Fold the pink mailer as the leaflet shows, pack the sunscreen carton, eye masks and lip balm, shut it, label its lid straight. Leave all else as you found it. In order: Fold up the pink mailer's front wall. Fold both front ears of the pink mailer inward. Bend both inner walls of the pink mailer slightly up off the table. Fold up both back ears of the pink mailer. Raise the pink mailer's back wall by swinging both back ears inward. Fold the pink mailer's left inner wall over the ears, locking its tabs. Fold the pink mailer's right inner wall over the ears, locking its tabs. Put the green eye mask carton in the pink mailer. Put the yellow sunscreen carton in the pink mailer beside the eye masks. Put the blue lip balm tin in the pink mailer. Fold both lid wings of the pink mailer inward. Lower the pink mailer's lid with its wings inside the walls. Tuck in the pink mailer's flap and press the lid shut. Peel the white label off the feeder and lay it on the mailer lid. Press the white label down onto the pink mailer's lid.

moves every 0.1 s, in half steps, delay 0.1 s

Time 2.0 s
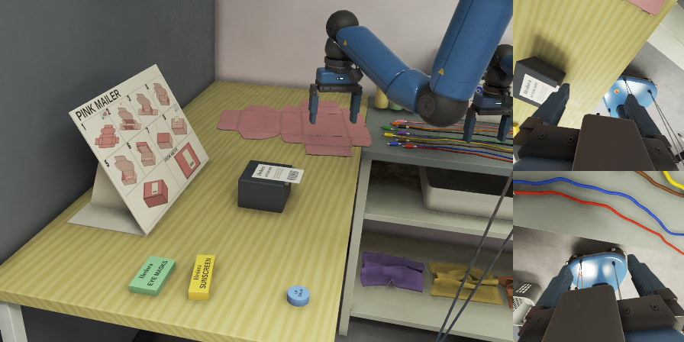C525 R667629594500600500599500515094e701568522 L553606558500600500599500515094e596571496

hold
B501500501
B504502504
B508503507
B512505510
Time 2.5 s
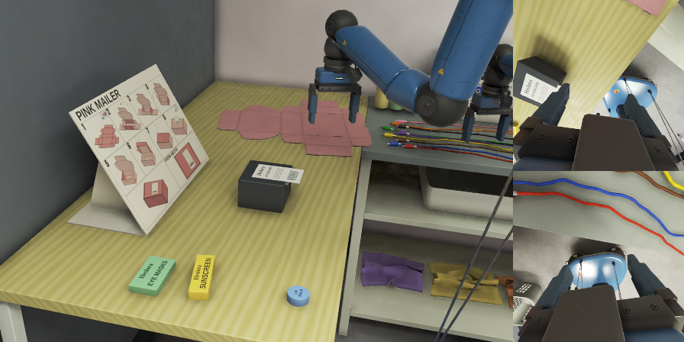C525 R665628595500600500599500516094e700568523 L552606558500600500599500516094e595571496

B516507514
B520508517
B524509520
B526511523
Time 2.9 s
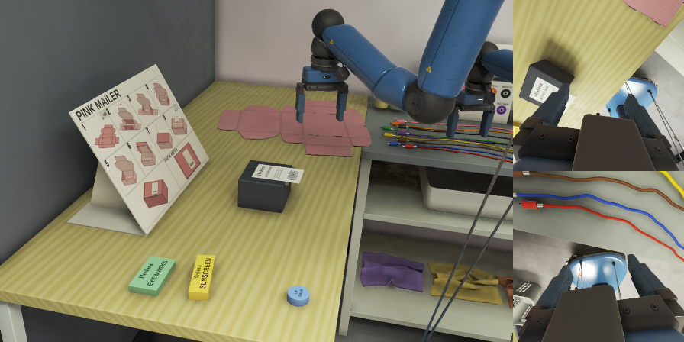C525 R655628602500600500598500520094e694568531 L543606560500600500598500520094e591571499

B528512525
B530513527
B533513529
B535514531
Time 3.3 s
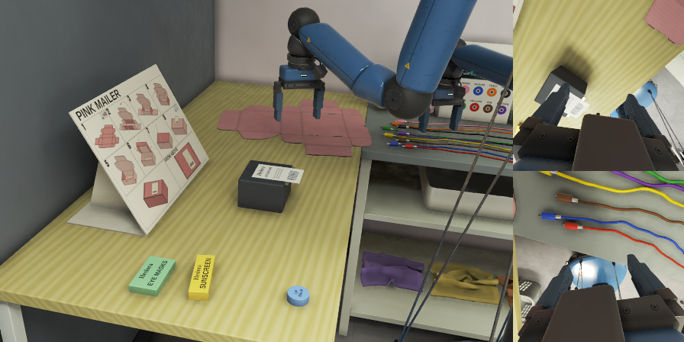C525 R636628613500600500596500528094e682568545 L529606562500600500596500528094e581571505

B536515532
B536516532
B537516533
B537516533
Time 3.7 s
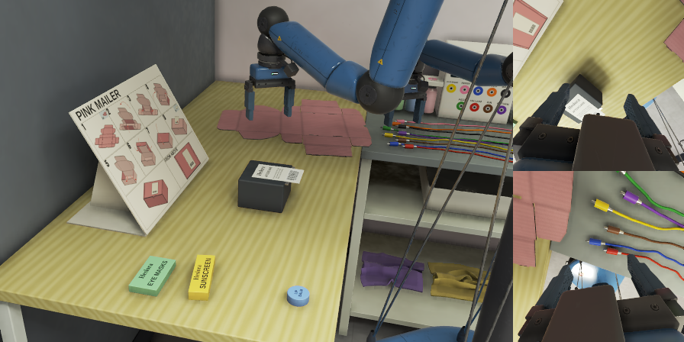C525 R612629625500600500593500538094e665568561 L510606563500600500593500538094e568571511

B537515532
B535515531
B534514531
B533513529
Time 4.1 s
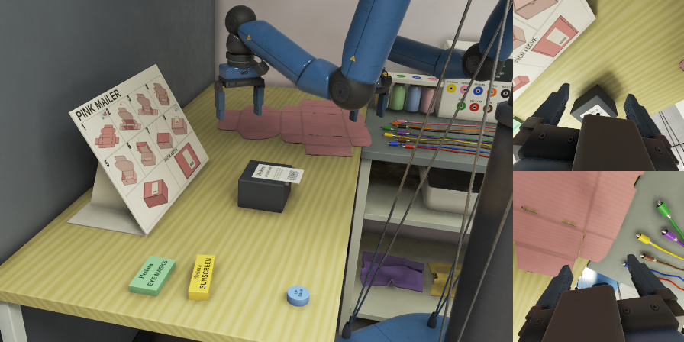C525 R587629634500600500588500547094e646568575 L492606562500600500588500547094e555571517

B531512527
B528512525
B525511522
B522509519
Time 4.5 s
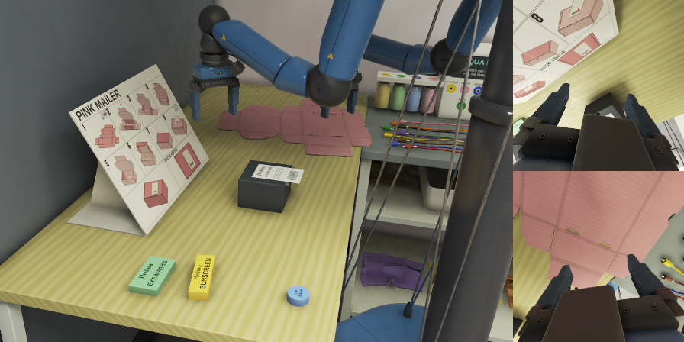C525 R564629640500600500584500555094e625568588 L475606560500600500584500555094e541571521

B518507517
B515506514
B511505510
B508503506
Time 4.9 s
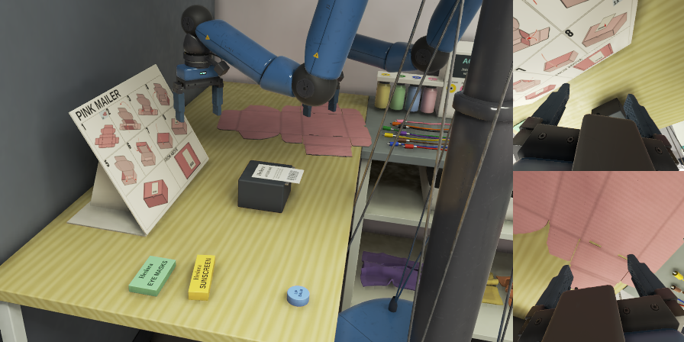C525 R553629642500600500581500558094e618568592 L468606558500600500581500558094e536571521

hold
hold
hold
hold
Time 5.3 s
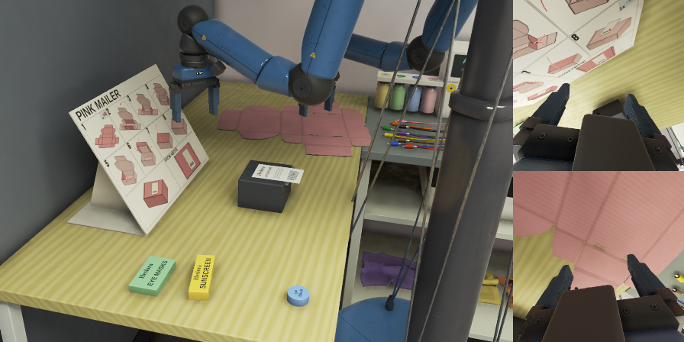C525 R551629642500600500581500559094e615568594 L467606558500600500581500559094e534571522

hold
hold
hold
R500500500 L500500500 E488508
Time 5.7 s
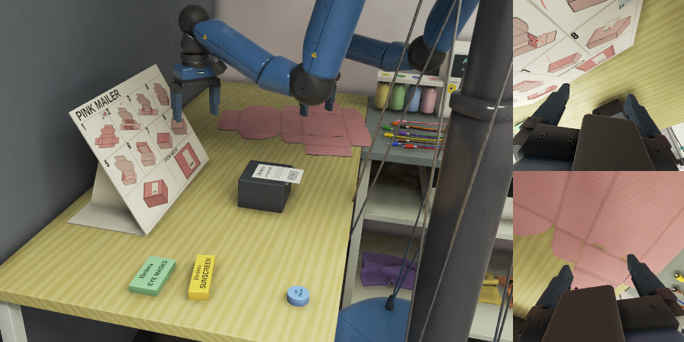C525 R552629642500600500581500559094e615568593 L467606558500600500581500559094e534571522

E462524
E432543
E413555
E414554
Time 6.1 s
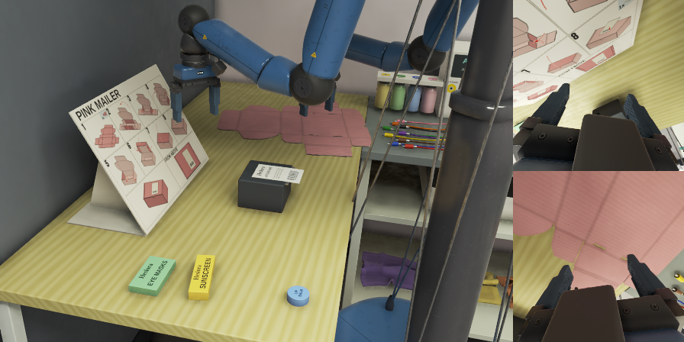C525 R552629642500600500581500559094e615568593 L467606558500600500581500559094e534571522

E436540
hold
hold
hold
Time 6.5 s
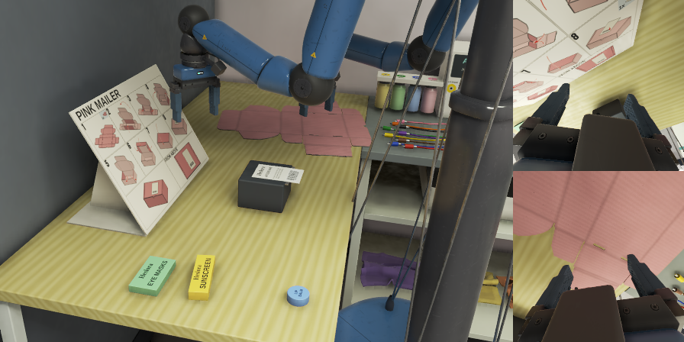C525 R551629642500600500581500559094e615568593 L467606558500600500581500559094e534571522

hold
hold
hold
R502500501500494500460 L503500503500502500460
R508498509495462503460 L515502520506506502460
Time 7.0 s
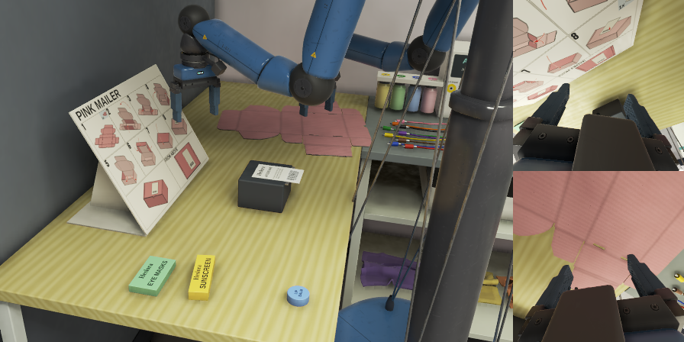C525 R552629642500600500581500559094e615568593 L467606558500600500581500559094e534571522

R517496518489430507460 L530506542509512503460
R527496528487416508500 L551510568511516504500
R535496535489414509460 L566512587511518504460
R538494538489414509500 L570514593511516504466
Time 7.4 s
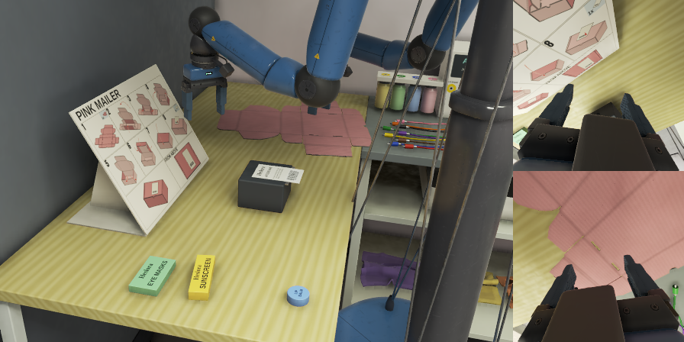C525 R555628646498600493547508588076e616568596 L473608567498600506586498552074e538572521

R538496538489412507500 L570516593512516502500
R538494538489412509500 L568516592514516503500
R539494536490414511500 L568516594514516503500
R536494537494416519500 L570514593514516503500
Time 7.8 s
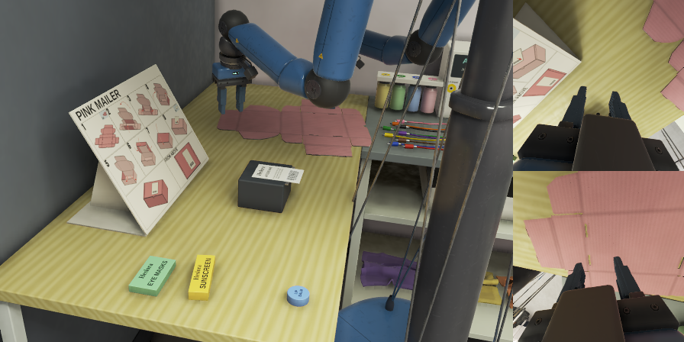C525 R564627654499598482482518597051e615565604 L489611588497599515592497540040e543572522

R538496538493416527500 L571514596514518503500
R538494538492416529500 L569514595512518502500
R538494538492418529500 L569514595511516504500
R536496537492418529500 L569514595513516504500
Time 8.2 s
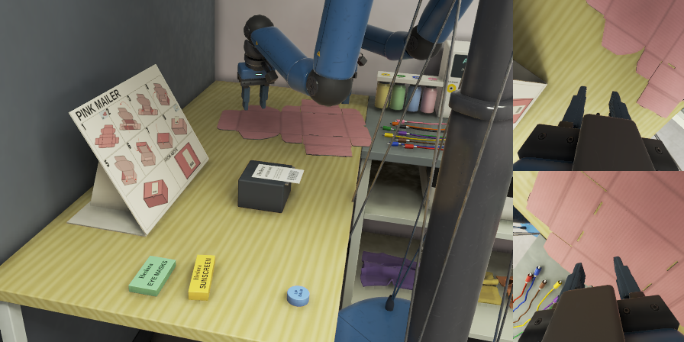C525 R572626663495597474425513564051e617563610 L504614609497597524596496527040e544572526

R536496537492418529500 L568514594514516503500
R536494537494430525500 L568514594512516502500
R536494537495444521500 L569512595514516503500
R530496529498468512500 L569512595514516503500
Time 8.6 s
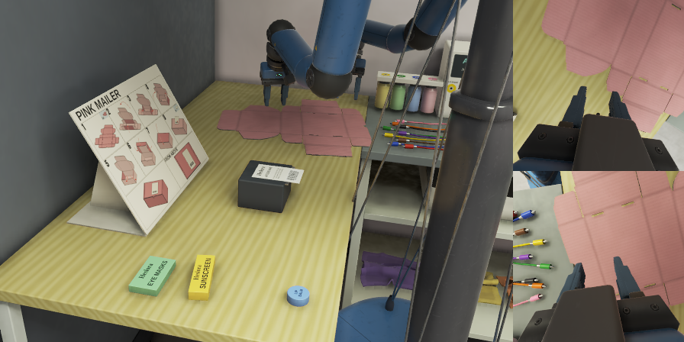C525 R580625671492593464401496511051e618558620 L520618630498594533599497515040e544570535

R523496520 L568514594511516504500
R511498510500498500500 L568514594511516504500
L569512595514516503500
L568512594510512501500
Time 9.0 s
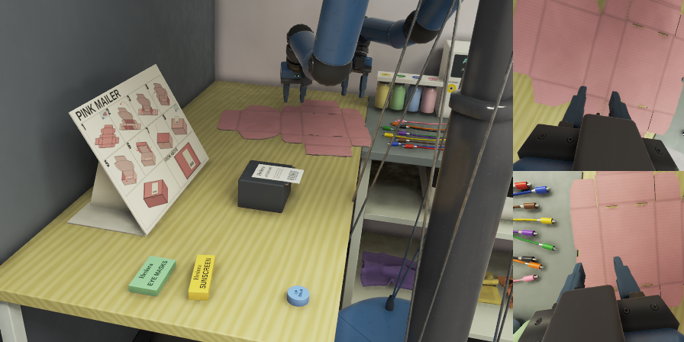C525 R585624676492592462401490496051e619555625 L535621651500591541600499503040e546566548

L564512591504506501500
L553510575502502501500
L539506553
L518502527
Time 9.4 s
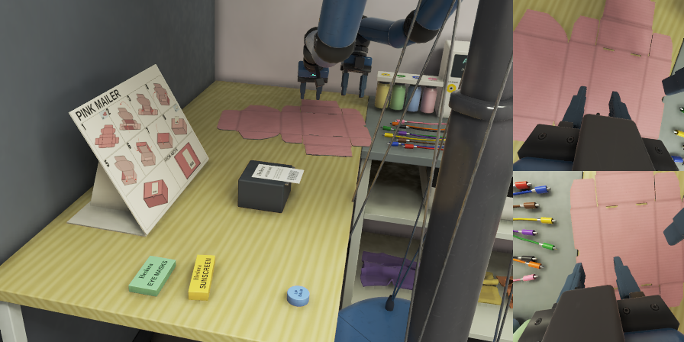C525 R585624676493592462401490496051e619555625 L550624670502589545600500497040e550556565

L504498508
hold
hold
hold
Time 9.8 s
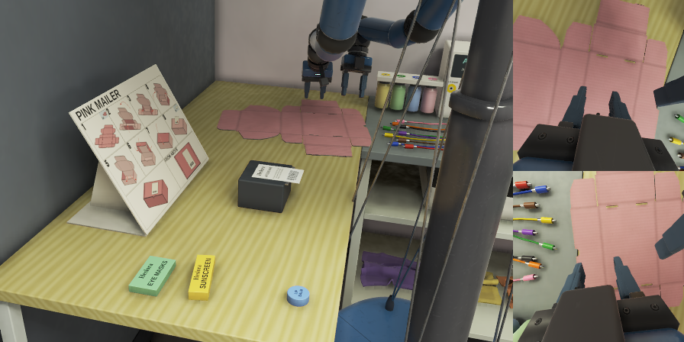C525 R585624676493592462401490496051e619555625 L552625674502589545600500497040e551553569

R502508501e500510500 L500510500e500510500
R502526501e500526500 L500526500e500526500
R500540500e500538500 L500540500e500538500
R498548499e499540502 L499548502e499540502
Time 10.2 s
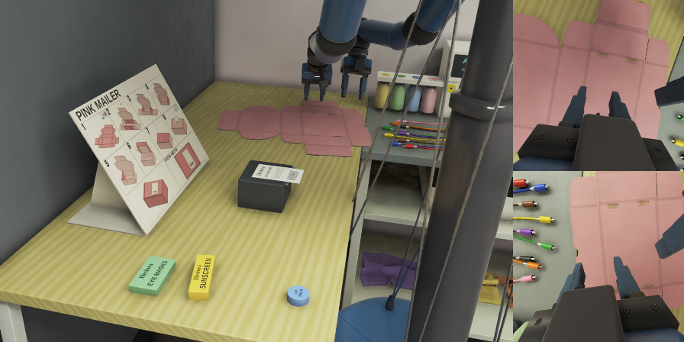C525 R585627676493592462401490496051e619558625 L552628673502589545600500497040e551556569

R498548499e499540502 L500548500e499538502
R500542500e500540500 L500542500e500540500
R502536501e501542498 L500534500e501542498
R501526498e501542496 L500524500e499544496
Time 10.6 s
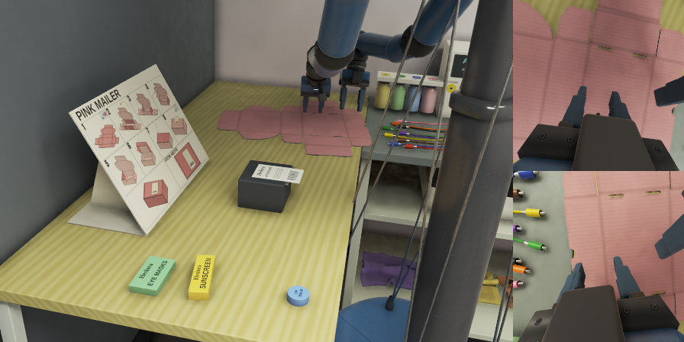C525 R585638676493592462401490496051e619567626 L552638674502589545600500497040e551564570

R501510498
R500500500
hold
L501502498
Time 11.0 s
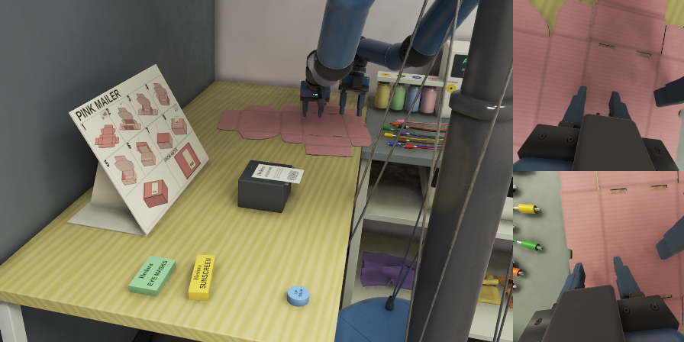C525 R585641676493592462401490496051e619572625 L552641674502589545600500497040e551570569

hold
R500502500 L500504500
R502514501 L503514499
R502524501 L504524499
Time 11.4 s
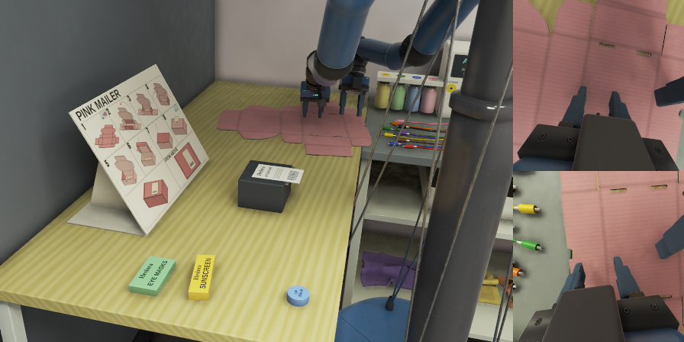C525 R585641676493592462401490496051e619572625 L552642674502589545600500497040e551570570

R502524501 L504524501
R502518501 L502520501
R500516500 L501520498
R501516498 L499520497
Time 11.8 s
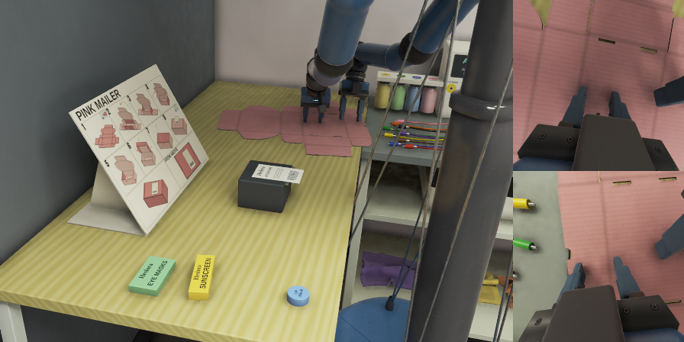C525 R586646676493592462401490496050e618571627 L553647674502589545600500497040e552568572

R497516495500502500500 L497522495498502499500
R495516490497504501500 L496522492497504501500
R492516480497506501500 L492522487497508501500
R489516469497510501500 L488522479496510499500
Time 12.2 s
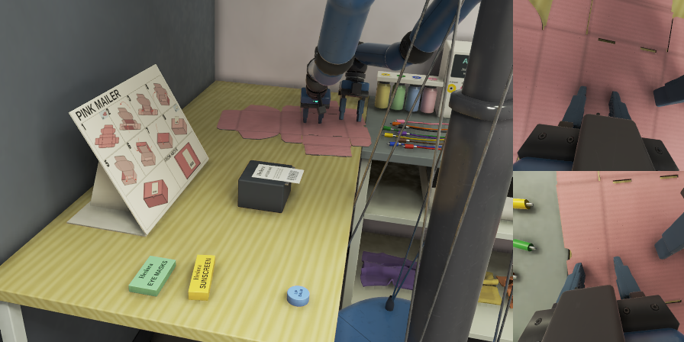C525 R585646676493593463400491497051e618571627 L552647674502588547600500496040e551568572

R485516457497512503500 L484522472496514501500
R481516449497516503500 L481522468496516501500
R479516442495518503500 L478522465496518501500
R475516437495520503500 L476522465496520501500
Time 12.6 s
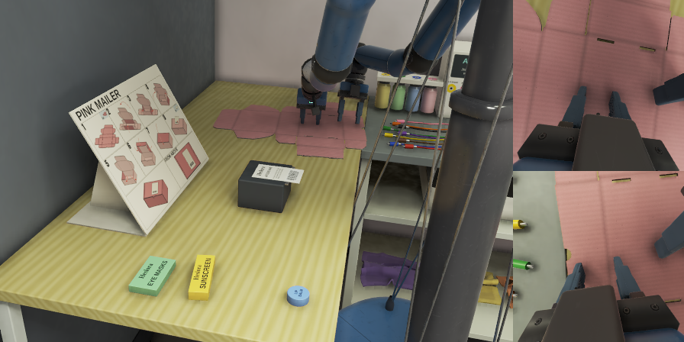C525 R583646670490593465401491506051e620577619 L550647670506588546599500486040e549572567

R472516434497522503500 L473522459496520501500
R469516428496524505500 L472522457497522501500
R468516424494526504500 L473522455496524501500
R467516423494526504500 L473522455495524503500
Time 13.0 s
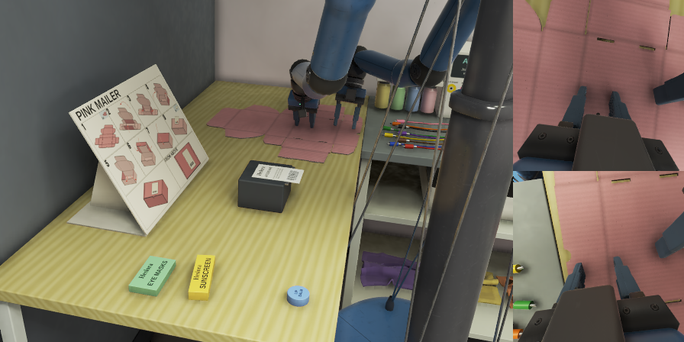C525 R577646657485593468403491522051e623583606 L545647663514588545596500470040e546577559

R464516425496526505500 L471522454497524503500
R462516424497526503500 L473522455497524501500
R462516424495524503500 L473522455496524501500
R463516428496524505500 L475522456495522503500
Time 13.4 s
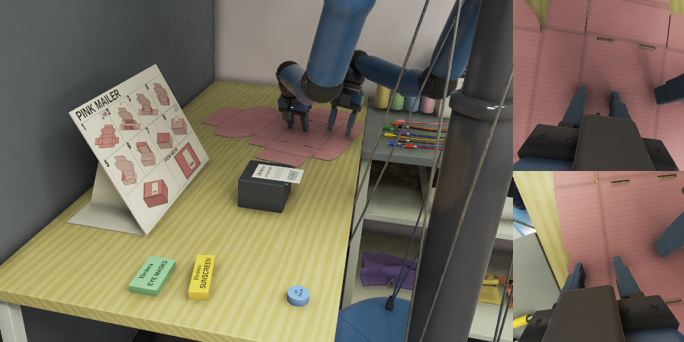C525 R570646642479593471409491540050e627587593 L539647654522588542588500453040e543580553

R465516435496524505500 L479522457497520503500
R465516440497522503500 L479522461497520501500
R470516444497518503500 L480522464497518501500
R472516451498516506500 L483522469497516503500
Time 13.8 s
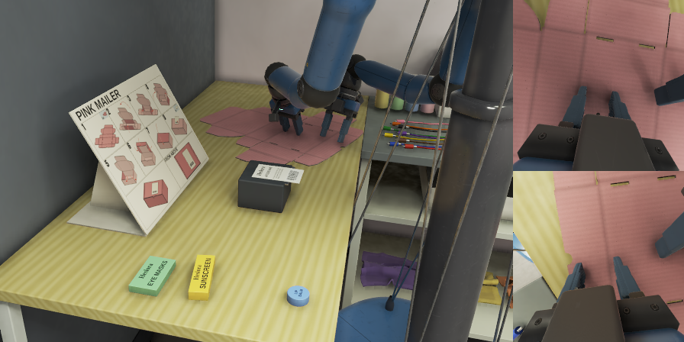C525 R563646629474593475416491554050e631589584 L534647646528588537580500439040e540581549

R476516458497514503500 L486522472497514503500
R482518466497510503500 L491522476497510501500
R485516476499508504500 L493522483497506501500
R489516484 L496522488
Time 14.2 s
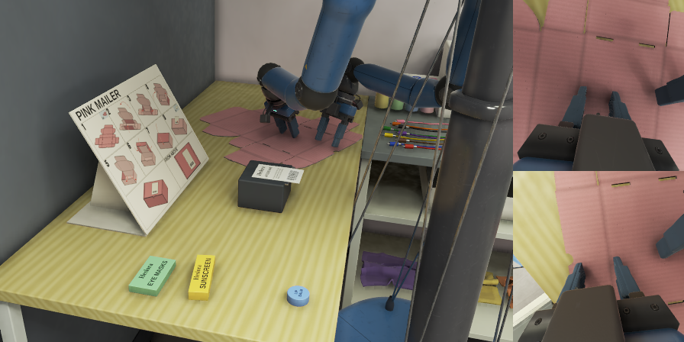C525 R559646621471593477422491562050e633590580 L532647641531588534573500432040e539582547

R493516489
L500522494497500501500
L500522494
hold
R497512495
R506498502497496501500
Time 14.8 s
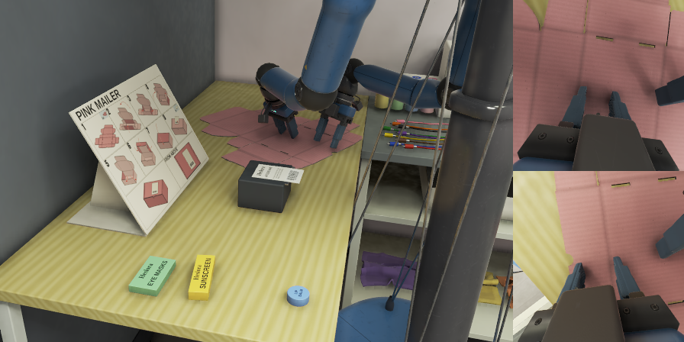C525 R558646620470593478423490563050e634590580 L531647640532589534572501431040e539582547

R518486504497492501500
R533482490
R539490471
R530502474
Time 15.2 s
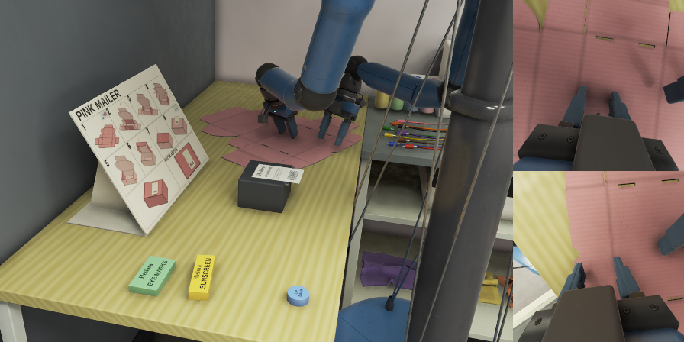C525 R562644619471592476421491560051e636590578 L531647640532589534572500431040e539582546

R515510486
R503520497 L500528494
R494524506 L501534492
R481516519 L506536487
